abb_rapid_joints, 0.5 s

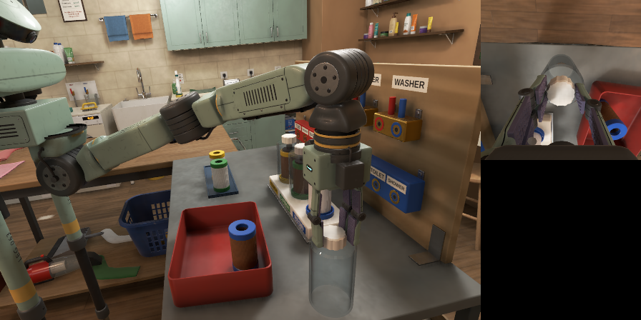R joints 11 110 93 44 74 102 -151, 777 -370 147, 0 0 -100, -100 -9 0, 42. Torso joints 618. Base. Camera 597 -746 435, 9 93 -35, 99 -13 -9
MoveAbsJ [11.1,109.8,92.9,43.5,74.1,102.3,-150.9], vmax, fine, tool0;
g_MoveTo 41.9;
Set_torso [618.4];
Set_base [0.0,0.0,0.0];

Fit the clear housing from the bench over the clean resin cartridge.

MoveAbsJ [12.6,111.2,92.8,40.3,73.9,104.2,-149.4], vmax, fine, tool0;
g_MoveTo 33.1;
Set_base [-0.1,0.0,0.0];
